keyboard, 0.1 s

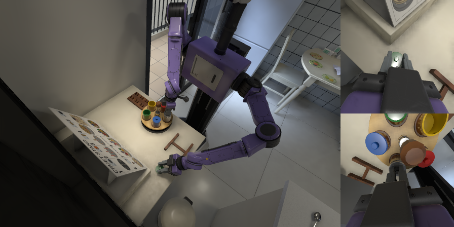R 89 756 594, 0 100 0, -14 0 99, 13. L 65 848 285, -71 71 5, 7 0 100, 30. Base. Camera 885, 11 79 61, 99 -14 0

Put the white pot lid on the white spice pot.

R> f2 x12 L> d1
